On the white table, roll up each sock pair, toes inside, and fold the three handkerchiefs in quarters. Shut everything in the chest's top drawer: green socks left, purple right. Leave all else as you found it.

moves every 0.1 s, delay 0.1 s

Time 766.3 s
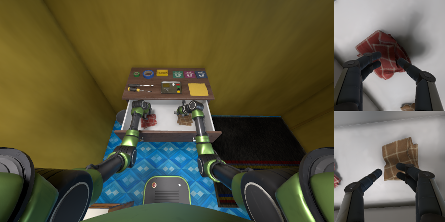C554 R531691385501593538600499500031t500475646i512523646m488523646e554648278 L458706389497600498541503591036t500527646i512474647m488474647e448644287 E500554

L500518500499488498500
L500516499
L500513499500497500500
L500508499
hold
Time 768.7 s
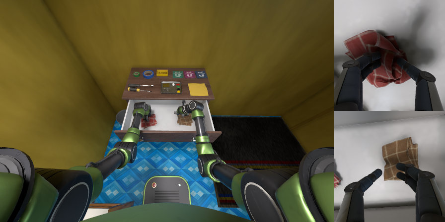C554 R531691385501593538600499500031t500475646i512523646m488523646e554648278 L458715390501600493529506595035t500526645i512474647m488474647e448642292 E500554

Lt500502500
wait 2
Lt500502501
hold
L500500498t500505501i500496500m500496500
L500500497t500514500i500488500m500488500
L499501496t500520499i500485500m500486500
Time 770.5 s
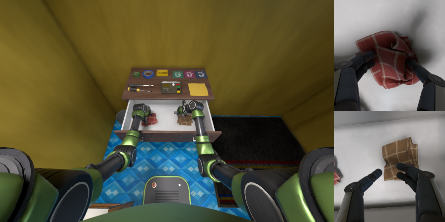C554 R531691385501593538600499500031t500475646i512523646m488523646e554648278 L457715386501600494530505595070t500547645i512460647m488460647e448644287 E500554

Lt500494500
Lt500495500
Lt500496500
Lt500497500
hold
hold
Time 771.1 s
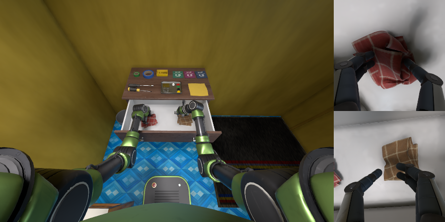C554 R531691385501593538600499500031t500475646i512523646m488523646e554648278 L457715386501600494530505595064t500541645i512460647m488460647e448644287 E500554

L500500499499500500500t500497500i500501500m500501500
L500498500493500502500t500490500i500509500m500509500
L501496502487500504500t500488500i500512500m500512500
L502494504483500505500t500489500i500512500m500512500
L502494506484500505500t500496499i500503499m500503499
L502495506487500505500t500492498i500506498m500506498
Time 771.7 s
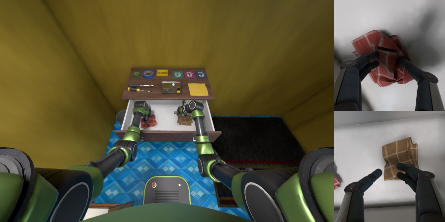C554 R531691385501593538600499500031t500475646i512523646m488523646e554648278 L457713387497598480529520593041t500529645i512471647m488471647e449639297 E500554

L502496505491500503500t500488497i500509498m500509498
L501496504494500502500
L501498503498500501500i500506499m500506499
L501500502502500500500t500498500i500503500m500503500
L501502502506500498500t500501502i500501501m500501501
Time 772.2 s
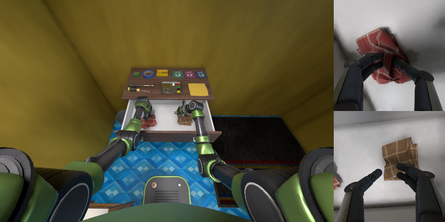C554 R531691385501593538600499500031t500475646i512523646m488523646e554648278 L458713389494596472528529592021t500518642i512480645m488480645e450633304 E500554

L501504500510500497500t500510503i500494502m500493502
L500503499514500495500
hold
L499501498507500498500m500498500
Lt500503501
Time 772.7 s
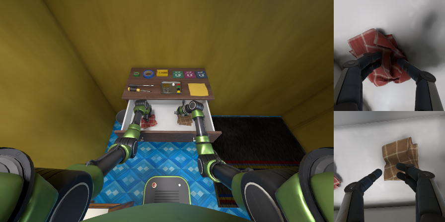C554 R531691385501593538600499500031t500475646i512523646m488523646e555648278 L458714389498599485529515594035t500527645i512475646m488474647e449639296 E500554

Li500499500
hold
L500499499
L500500499
L500501499
L500502499t500502500
L500503498
hold
Lt500503501
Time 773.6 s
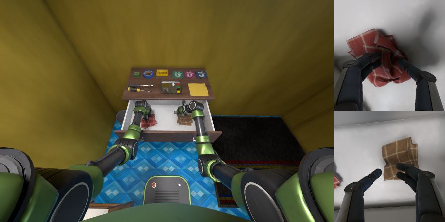C554 R531691385501593538600499500031t500475646i512523646m488523646e554648278 L458714389498599486529514595036t500527645i512474646m488474647e449640296 E500554

hold
Lt500504501
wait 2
L500503498502500499500
L500504498506500499500
L499504497508500498500
L499504497508500498500t500505501
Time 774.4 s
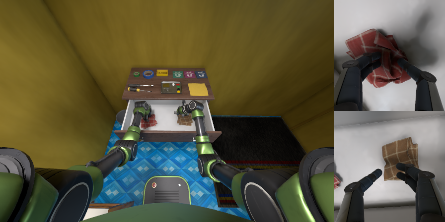C554 R531691385501593538600499500031t500475646i512523646m488523646e554648278 L458715389499600491529508595036t500527645i512474646m488474647e449641292 E500554

L499504497507500497500t500505502
L500504497506500498500
hold
Li500498501
Lm500499500
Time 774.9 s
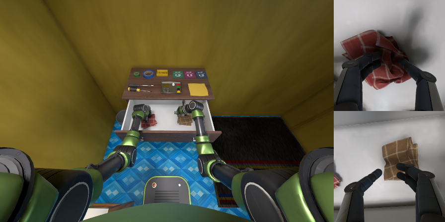C554 R531691386501593538600499500031t500475646i512523646m488523646e554648279 L458715389501600499529500596038t500529646i512475646m488474646e448644288 E500554

Lt500502500
hold
Lt500502500i500497502
Lt500504500i500494502m500496501
L500503498t500514499i500484501m500487500
L499504496t500519499i500479501m500482500
L499504495t500518499i500477501m500484500
L498503494t500512499i500481500m500494500
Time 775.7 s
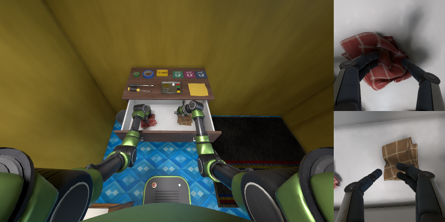C554 R531691385501593538600499500031t500475646i512523646m488523646e554648278 L458715389501600499529501596068t500545645i512462646m488459647e448644287 E500554

L499503493t500504499i500485500
L498503493t500498500i500499500
L499503493501500499500t500491500i500508500m500505499
L498503493t500487500i500512500m500508499
L499503493t500488500i500512500m500509500
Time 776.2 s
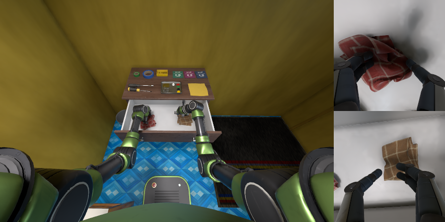C554 R531691385501593538600499500031t500475646i512523646m488523646e554648278 L457715387501600499530501596066t500543645i512459646m488460646e448645285 E500554

L499503494i500511500m500507500
Lt500496500i500509500m500505500
Lm500504500
Li500505501
hold
